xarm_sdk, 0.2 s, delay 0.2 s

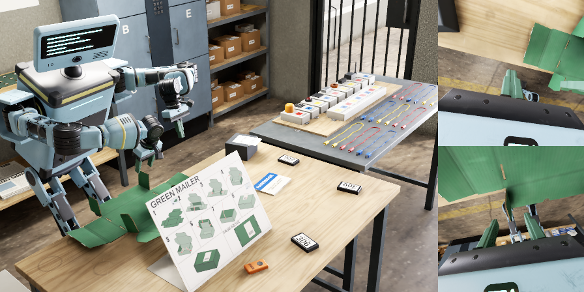R 441 11 108, -38 3 -93, -9 -100 0, 55. L 467 218 172, 21 -2 -98, -7 -100 1, 0. Base. Camera 1739 -1176 1021, -55 71 -44, 81 59 -5
right.set_servo_cartesian([440.8, 10.8, 108.5, -179.9, 22.3, -4.9])
right.set_gripper_position(424)
left.set_servo_cartesian([467.2, 218.4, 171.8, 179.6, -12.2, -4.0])
left.set_gripper_position(0)
base.move(0.0, 0.0, 0.0)

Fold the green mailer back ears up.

right.set_servo_cartesian([456.4, -65.9, 124.1, -171.4, 12.1, 22.0])
right.set_gripper_position(548)
left.set_servo_cartesian([429.0, 150.4, 148.8, 179.7, -13.1, -4.7])
left.set_gripper_position(1)
base.move(-0.1, 0.1, 0.0)
